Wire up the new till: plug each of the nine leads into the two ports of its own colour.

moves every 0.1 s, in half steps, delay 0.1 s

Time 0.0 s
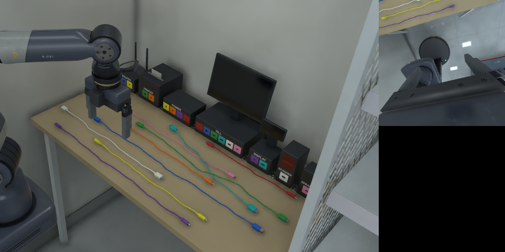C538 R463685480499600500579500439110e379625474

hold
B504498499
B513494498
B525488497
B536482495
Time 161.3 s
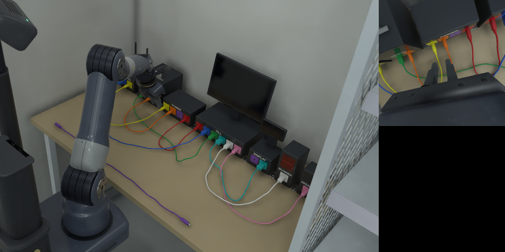C538 R486771624526593525569500428021e452674539

R532502359500546500500
R531504360500548500500
R530504358499550502500
R531504360497548501500
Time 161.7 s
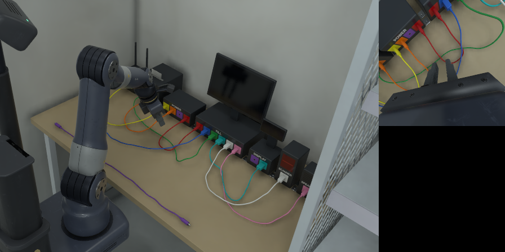C538 R493771591534593514537501407021e449665518

R530504358498548499500
R530504358498548499500
R529504359498548499500
R530504358498548499500
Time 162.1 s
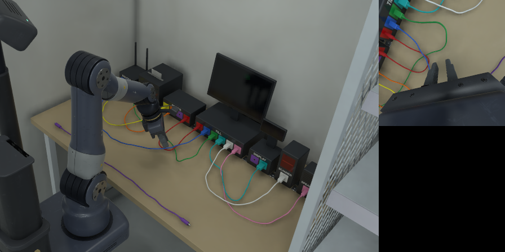C538 R500772561537593501503500400021e444663503

R530504358500548500500
R528502358500548500500
R528502358497548501497
R528504361497548501497
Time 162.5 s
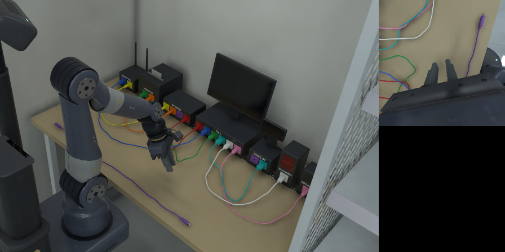C538 R505773535535593491472501404021e439663496

R529506364498546499500
R525514385498538499500
R523524410496528500500
R520532446498516499500
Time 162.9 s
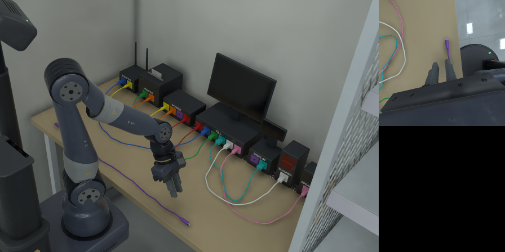C538 R510775507530593480444501417018e436663495

R515532477498506499500
R510520492
hold
hold
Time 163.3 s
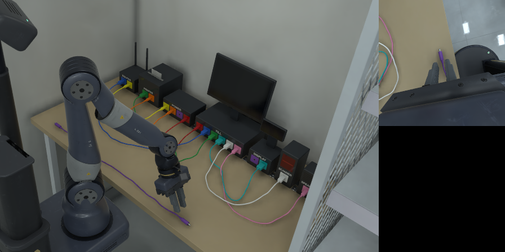C538 R514781500529593477438500422018e443663498

R501500498
hold
hold
R500500500
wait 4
R501502503
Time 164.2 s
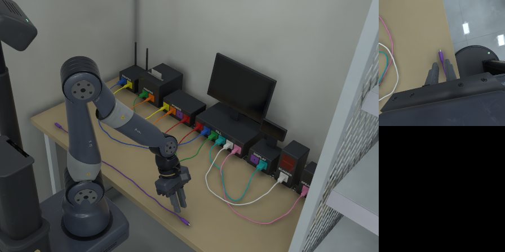C538 R514781500529593476438500422018e443663498

hold
R500500500
hold
hold
R505514496500504500500
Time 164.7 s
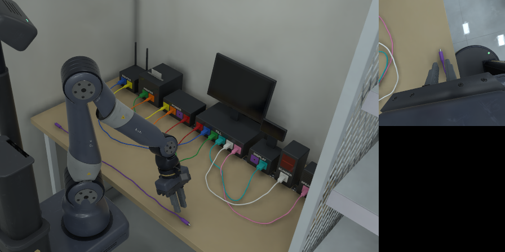C538 R514781500529593476438500422018e444663498

R512530493500508500500
R514538490502508501500
R515540488502508501500
R512534489
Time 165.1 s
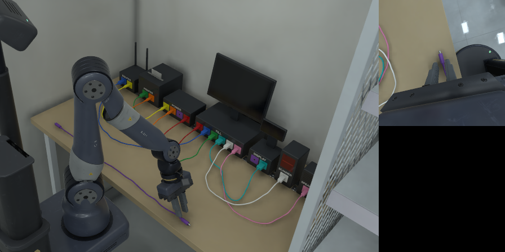C538 R516787499527593476434500425018e454664500

R509526494498502499482
R505514496
R501504498
hold
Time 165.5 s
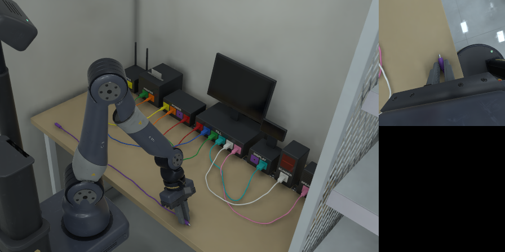C538 R518792497527593475433500426012e460665502

hold
R500500500
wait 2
R499476502
R501454506500496500500
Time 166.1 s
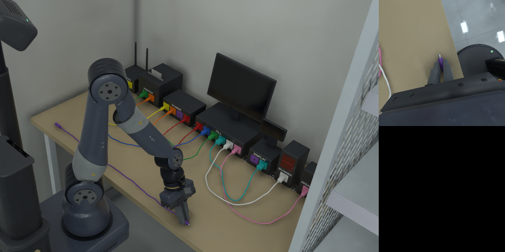C538 R518792497527593475433500426010e460665501

R518442524502480501500
R541440548502464501500
R564456570500446500500
R580476586500432500500
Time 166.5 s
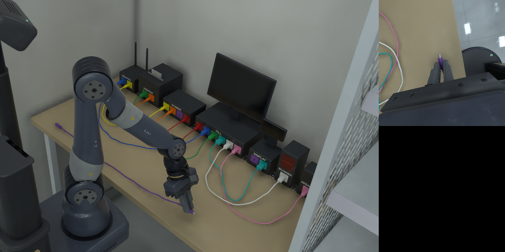C538 R523779505531593481448500415010e450663500

R589488594500424500500
R587492594501424498500
R586494596501424498500
R585496593501426498500
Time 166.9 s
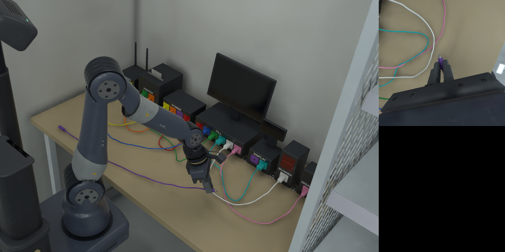C538 R542777525537593500500500400010e463666505

R585500593501424498500
R582504591501426498500
R580508593502428501500
R575512587502434501500
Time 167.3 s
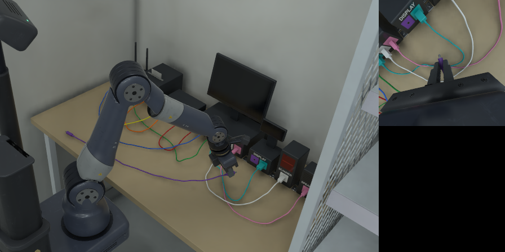C538 R557777543533593517547500412010e475671509

R561522571501454498500
R546528551501476498500
R533530538501490498500
R524526525
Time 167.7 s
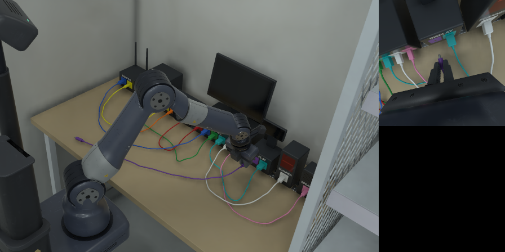C538 R572782560524593528575501434010e492682517

R513514513500500500500
hold
hold
hold
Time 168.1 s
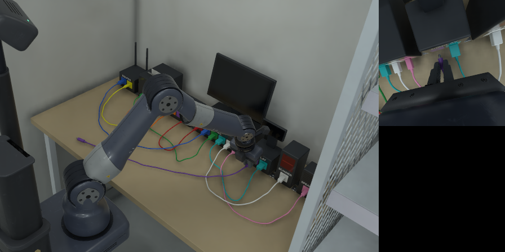C538 R574785562524593528575501434010e495684519

hold
hold
hold
R497498498
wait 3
R505498508
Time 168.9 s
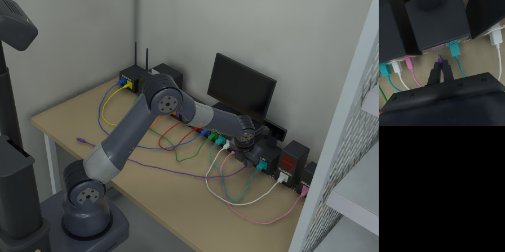C538 R574785562524593528575501434010e494684518

R512498515501500498500
R512498518
R512498515501500498500
R511498512501500498500
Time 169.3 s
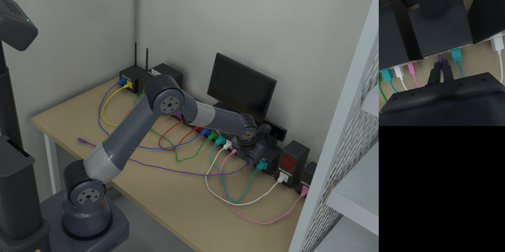C538 R577785565525593528575500434010e496686520

R512500515
R514500519504498498500
R517500521
R514498516503500495500
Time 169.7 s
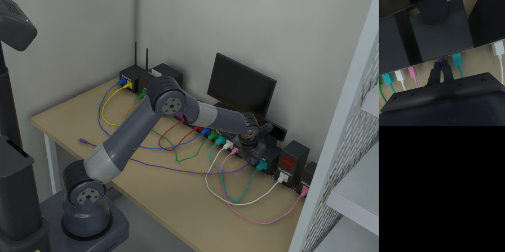C538 R578785567524593528576501434010e497687521

R512498515
R503498507502500497500
R495496497501500498500
R493496496
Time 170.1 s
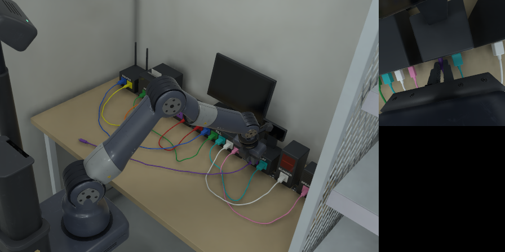C538 R578785567524593528575500434010e497687521

R493496496502500501500
hold
hold
R496496499
R497496501500500500511
